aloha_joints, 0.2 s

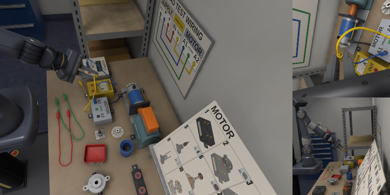R joints -10 2 130 72 -11 -8, 444 27 224, 78 -5 -62, -54 -54 -65, 11. Torso joints 541. Base. Camera 430 -483 765, 28 53 -80, 94 -31 12
[-0.176, 0.038, 2.272, 1.263, -0.193, -0.141, 0.10, 0.541, 0.000, 0.000, 0.000]

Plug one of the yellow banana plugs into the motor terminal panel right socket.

[-0.211, 0.133, 2.293, 1.265, -0.415, -0.271, 0.00, 0.541, 0.000, 0.000, 0.000]
